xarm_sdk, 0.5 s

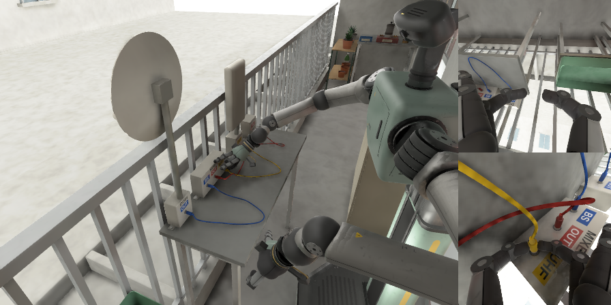R 684 -182 42, 63 48 -61, 14 71 69, 10, tips 0 -17 129, 23 103 128, 0 11 133, -23 104 128. L 443 400 169, 43 -29 -86, 34 93 -14, 22, tips 0 21 129, 23 -101 131, 0 -19 131, -23 -103 129. Base. Camera 386 882 866, 21 -81 -55, -97 -23 -3
right.set_servo_cartesian([683.5, -181.5, 42.3, 131.5, 22.2, 145.9])
right.set_gripper_position(70)
right.move_thumb(0.0, -17.0, 129.1)
right.move_index(23.0, 103.4, 128.4)
right.move_middle(0.0, 11.1, 133.0)
right.move_ring(-23.0, 103.5, 128.4)
left.set_servo_cartesian([443.4, 399.8, 168.6, -170.4, 29.8, 164.4])
left.set_gripper_position(150)
left.move_thumb(0.0, 20.6, 128.8)
left.move_index(23.0, -100.9, 130.8)
left.move_middle(0.0, -19.3, 130.9)
left.move_ring(-23.0, -102.8, 129.0)
base.move(0.0, 0.0, 0.0)

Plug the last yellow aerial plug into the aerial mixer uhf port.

right.set_servo_cartesian([670.6, -182.0, 39.0, 161.6, 28.5, 160.5])
right.set_gripper_position(171)
right.move_thumb(0.0, -22.5, 129.0)
right.move_index(23.0, 102.5, 129.3)
right.move_middle(0.0, 19.2, 131.1)
right.move_ring(-23.0, 103.5, 128.5)
left.set_servo_cartesian([443.3, 399.8, 168.6, -170.4, 29.8, 164.4])
left.set_gripper_position(151)
left.move_thumb(0.0, 20.6, 128.9)
left.move_index(23.0, -102.8, 128.8)
left.move_ring(-23.0, -102.0, 129.7)
